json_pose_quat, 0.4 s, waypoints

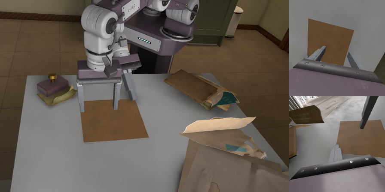R 426 216 18, 34 66 -66, 89 -46 0, 0. L 574 180 55, -3 3 -100, 70 -72 -4, 86. Camera 1051 521 559, -73 -31 -61, -49 86 16
{"right": {"position": [0.426, 0.216, 0.018], "rotation": [0.213, -0.778, -0.475, -0.351], "gripper": 0.000}, "left": {"position": [0.574, 0.180, 0.055], "rotation": [0.018, -0.926, -0.377, 0.007], "gripper": 0.086}}

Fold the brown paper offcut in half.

{"right": {"position": [0.426, 0.216, 0.015], "rotation": [0.213, -0.777, -0.478, -0.350]}, "left": {"position": [0.588, 0.167, 0.027], "rotation": [0.017, -0.926, -0.377, 0.006], "gripper": 0.075}}
